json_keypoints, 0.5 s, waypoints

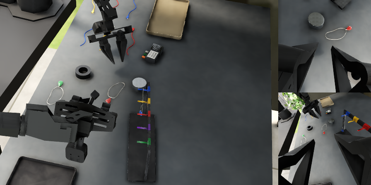R 522 -88 203, -3 87 -50, 100 3 0, 44. L 473 248 61, 44 -47 -77, -72 -69 1, 29. Camera 788 -796 1034, -15 68 -72, 96 28 7
{"right": {"points": [525.6, -192.1, 262.6, 490.2, -89.3, 202.7, 553.9, -87.2, 202.5]}, "left": {"points": [420.8, 304.5, 152.8, 455.5, 231.4, 60.9, 490.9, 265.5, 60.2]}}

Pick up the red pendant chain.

{"right": {"points": [525.5, -192.1, 262.7, 490.2, -89.3, 202.7, 553.9, -87.3, 202.4]}, "left": {"points": [420.1, 307.1, 146.9, 455.9, 235.9, 54.4, 487.6, 266.9, 53.5]}}
